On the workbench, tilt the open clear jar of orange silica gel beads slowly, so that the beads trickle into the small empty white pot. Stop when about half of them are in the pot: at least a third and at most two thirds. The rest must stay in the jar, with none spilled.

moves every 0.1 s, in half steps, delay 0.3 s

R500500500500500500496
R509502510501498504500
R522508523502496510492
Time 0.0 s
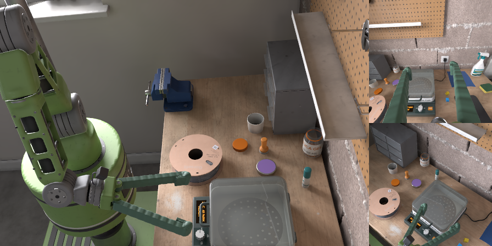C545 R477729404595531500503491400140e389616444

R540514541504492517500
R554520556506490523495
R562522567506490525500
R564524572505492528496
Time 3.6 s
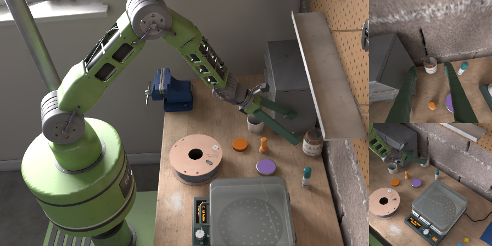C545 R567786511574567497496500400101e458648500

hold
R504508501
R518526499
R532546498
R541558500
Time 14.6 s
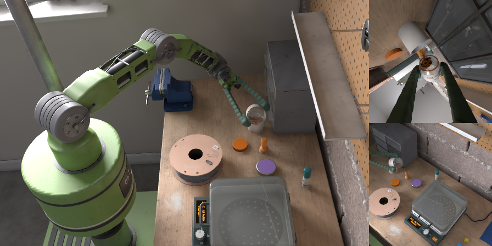C545 R534786533542507410581453534072e451715555

R499504490518500499500
R499506490519500501500
R499504496513502501500
hold
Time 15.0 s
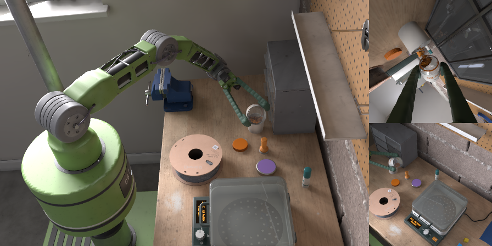C545 R534787532543510410581452534071e451711555

R500500500
hold
hold
hold
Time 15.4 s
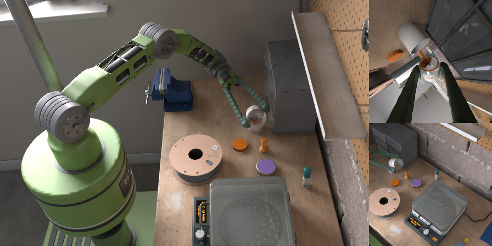C545 R534787531543516411581450530071e452707554

hold
hold
hold
hold
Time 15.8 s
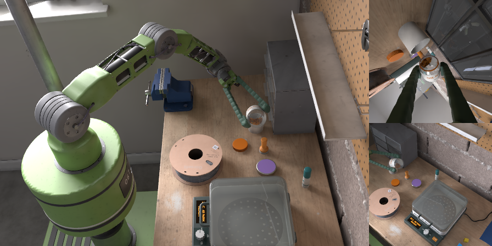C545 R534787531543516411581450530071e452707554

hold
R500498502496500501500
R501498504492500500500
R500498506492500500500
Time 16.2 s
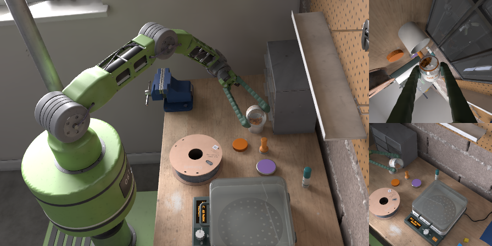C545 R534787531543516411581450530071e452707554

R499496504492500500500
R499496504489500499500
R501496504489498499500
R501498504490498501500
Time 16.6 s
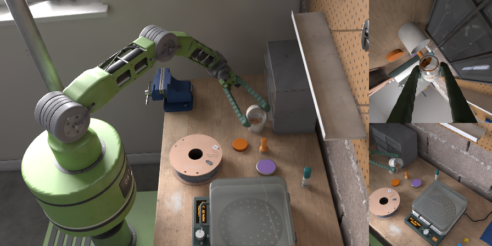C545 R534787532542512410581452532071e451711555

R499496504492500500500
R499498504492500500500
R501498504492500500500
R502500500500500500500
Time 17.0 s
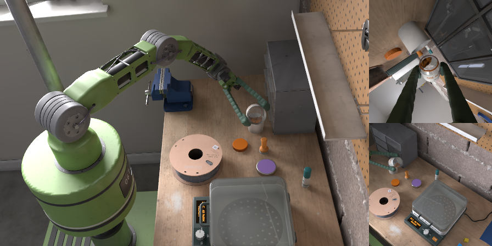C545 R534786533543505410581454536071e451717555

R500504494510500499500
R500502492515500500500
R500504492515500500500
R500506492516500500500
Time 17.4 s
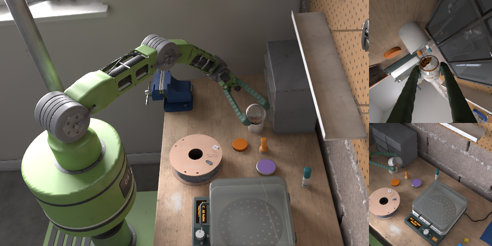C545 R535786533543503410581455537071e451717555

R499504494516500500500
R499500496
hold
hold
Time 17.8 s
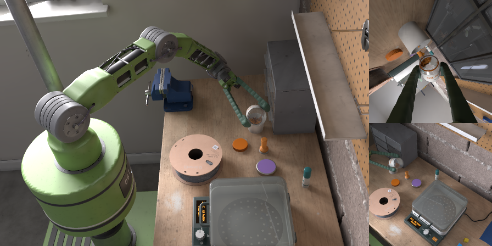C545 R534787531543514411581451532071e452707554

hold
hold
hold
R501504498508500500500
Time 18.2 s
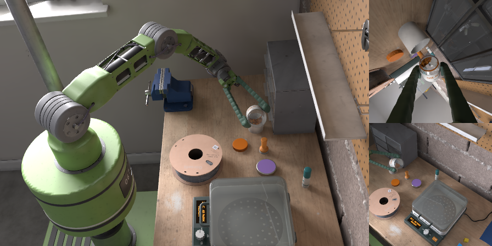C545 R534787531543516411581450530071e452706554

R500506494516500500500
R499506490525500500500
R499506488531500500500
R498502486535502499500
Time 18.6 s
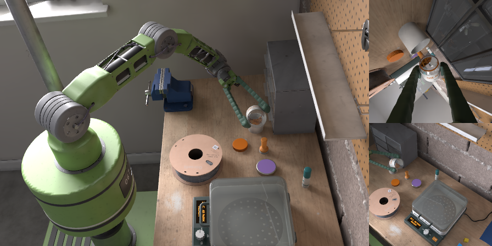C545 R535788530543520412581449528071e452702553

R498498486537502501500
R501494487537500501500
R499490488537502501500
R499490488537502501500
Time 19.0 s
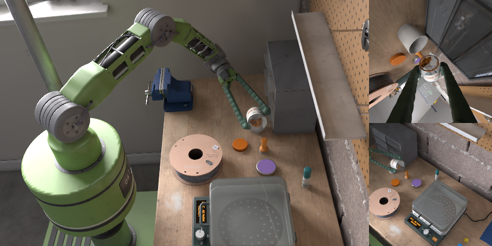C545 R534789528543539419581443516071e452683548

R501490487537502501500
R500490485535502499500
R503490487534504495500
R506490482532508490500
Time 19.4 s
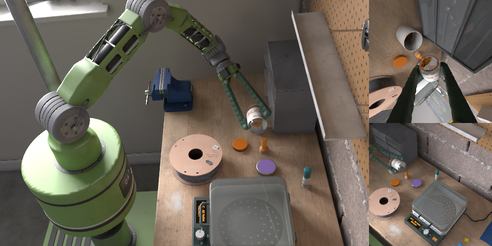C545 R534787525544560433581441499071e450663537

R510488473529512484500
R511488470527514483500
R513488472527516483500
R516490475527516483500
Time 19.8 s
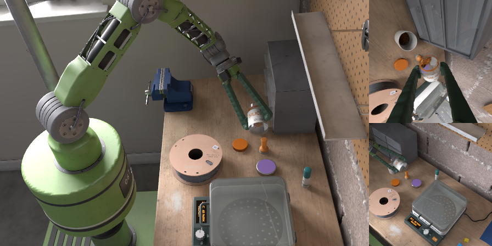C545 R535785521545573448576438481071e448650526

R519492479527516483500
R524494479527516483500
R526496481527514483500
R529500484527514483500
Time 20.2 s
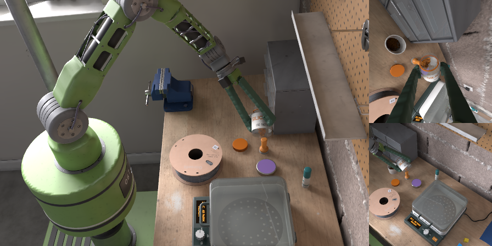C545 R539783515550576458564435459071e447643518

R530502488529516482500
R535504491529516484500
R537506493527516485500
R538510494527516485500
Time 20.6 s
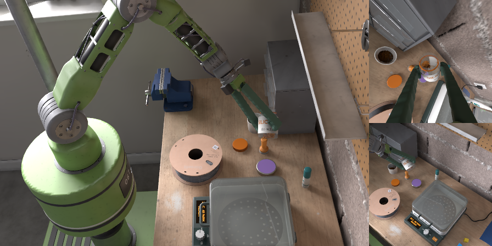C545 R545782511556577468550438439071e448641511

R541512498529516484500
R543514497530516486500
R545516497530518486500
R546518501530518486500
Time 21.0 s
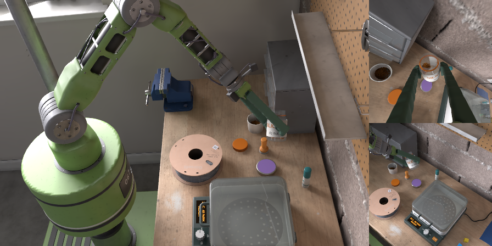C545 R553784510561576477535448422071e452643507

R546518503530518486500
R548518502530516486500
R550520504530516488500
R551522506530518488500
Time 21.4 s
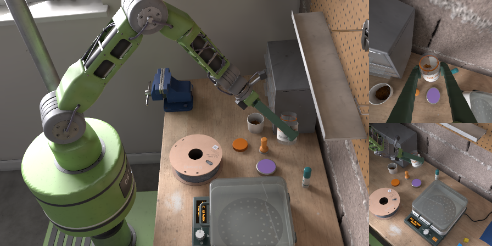C545 R563788510566574486519465408071e457648504

R550524504530518488500
R550534504528516489500
R548548502525514492500
R532558502515508494500
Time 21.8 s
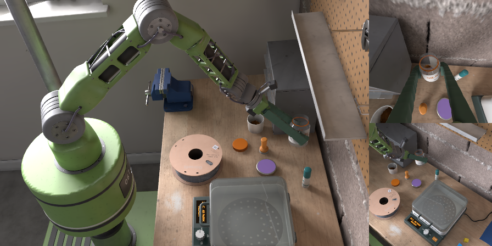C545 R574793511571570492504485401071e464656501

R515558500
R504544499
R500530500
R498514500
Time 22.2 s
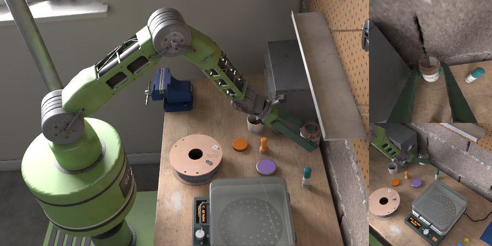C545 R582804511574568496495500400071e471668501

hold
hold
hold
hold
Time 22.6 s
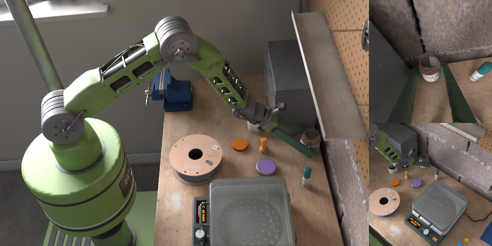C545 R582809511574567497496500400071e473671501

R500502500500500500529
hold
hold
hold
hold
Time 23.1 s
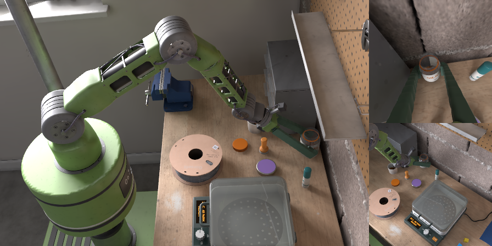C545 R582809511574567497496500400071e473671501

hold
hold
hold
R496494501
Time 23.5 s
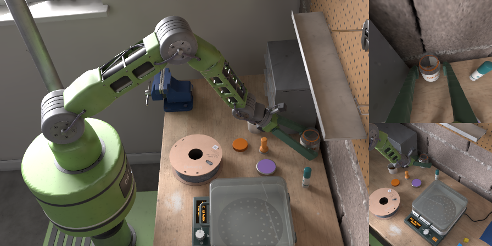C545 R582810511574567497496500400100e473671501

R482480501
R466460503
R451440502
R445424502
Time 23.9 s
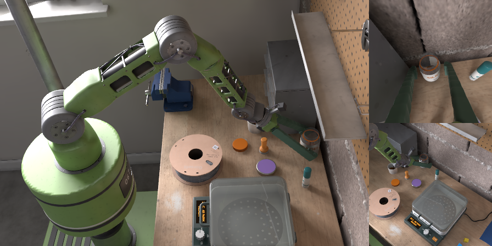C545 R581808511574567497496500400100e472669502

R447414501
R451410502
R455410501
R459416500
